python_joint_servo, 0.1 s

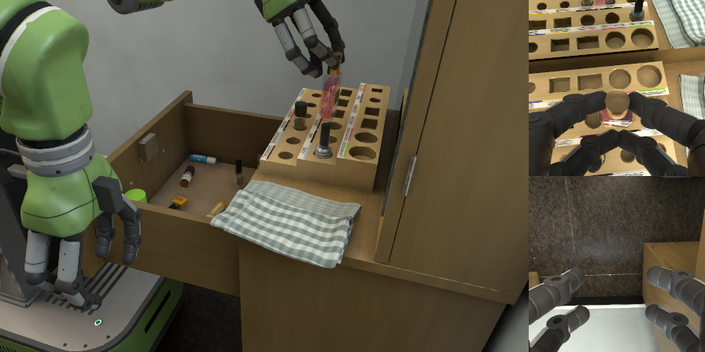R joints 24 -14 63 64 120 148 6, 452 -363 207, 0 0 -100, 0 100 0, 50, tips 18 -33 147, 18 33 147, -18 33 147, -18 -33 147. L joints -23 -3 64 62 24 -108 137, 626 10 340, 59 -6 -81, -12 -99 -1, 12, tips 18 14 146, 18 -14 146, -18 -3 146, -18 7 146. Torso joints 621. Base. Camera 725 -613 564, -24 78 -57, 95 30 1
right.servo_j([0.417, -0.247, 1.100, 1.111, 2.095, 2.576, 0.108])
right.gripper.move(0.050)
right.move_thumb(0.018, -0.033, 0.147)
right.move_index(0.018, 0.033, 0.147)
right.move_middle(-0.018, 0.033, 0.147)
right.move_ring(-0.018, -0.033, 0.147)
left.servo_j([-0.405, -0.045, 1.113, 1.089, 0.427, -1.877, 2.396])
left.gripper.move(0.012)
left.move_thumb(0.018, 0.014, 0.146)
left.move_index(0.018, -0.014, 0.146)
left.move_middle(-0.018, -0.003, 0.146)
left.move_ring(-0.018, 0.007, 0.146)
torso.move(0.621)
base.move(0.000, 0.000, 0.000)

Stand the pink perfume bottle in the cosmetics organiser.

right.servo_j([0.418, -0.248, 1.101, 1.111, 2.094, 2.577, 0.107])
right.move_thumb(0.018, -0.034, 0.146)
left.servo_j([-0.358, 0.057, 1.024, 1.024, 0.326, -1.742, 2.388])
left.gripper.move(0.000)
left.move_thumb(0.018, -0.003, 0.138)
left.move_index(0.018, 0.013, 0.132)
left.move_middle(-0.018, 0.022, 0.130)
left.move_ring(-0.018, -0.019, 0.131)
